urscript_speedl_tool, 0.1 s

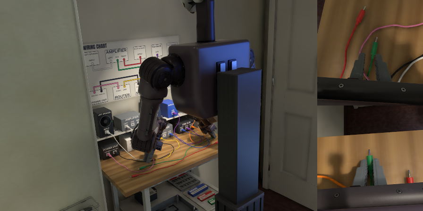R 309 698 1622, 46 82 33, 58 0 -82, 10. L -113 670 1293, -39 86 -32, -62 0 78, 19. Base. Camera 1565, -2 27 96, 100 7 0

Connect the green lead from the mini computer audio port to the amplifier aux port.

speedl(in_tool([0.000, 0.000, 0.000, 0.00, 0.00, 0.00]), a=5) # right
rq_move(255) # right
speedl(in_tool([0.000, 0.000, 0.000, 0.02, -0.02, -0.03]), a=5) # left
rq_move(211) # left
set_base([0.000, 0.000, 0.00])
